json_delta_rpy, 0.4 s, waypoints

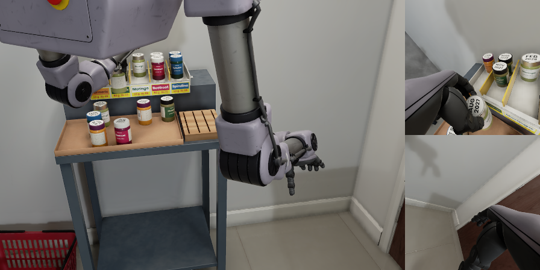R 513 -245 741, 18 -20 -96, 98 -6 20, 96, tips 15 -12 123, 26 105 124, 5 106 125, -16 106 122, -40 102 103. L 484 428 1001, 22 2 -97, 11 -99 0, 43, tips 15 -17 125, 23 -75 126, 5 -75 125, -12 -43 56, -28 -40 51. Base. Camera -425 -476 1365, 76 46 -45, 51 -86 -2

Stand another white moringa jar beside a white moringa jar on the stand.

{"right": {"position": {"x": 0.3, "y": 0.2, "z": 0.1}}, "left": {"position": {"x": 16.0, "y": 7.1, "z": 47.2}, "rotation": {"roll": 0.3, "pitch": -0.1, "yaw": -26.8}, "grip": 0.29, "thumb": {"thumb_x": 1.0, "thumb_y": -13.0, "thumb_z": -2.0}, "index": {"index_x": 0.0, "index_y": 6.0, "index_z": -1.0}, "middle": {"middle_x": 0.0, "middle_y": 6.8, "middle_z": -1.9}, "ring": {"ring_x": 0.2, "ring_y": 0.5, "ring_z": 0.2}, "little": {"little_x": 0.2, "little_y": 0.1, "little_z": 0.1}}}
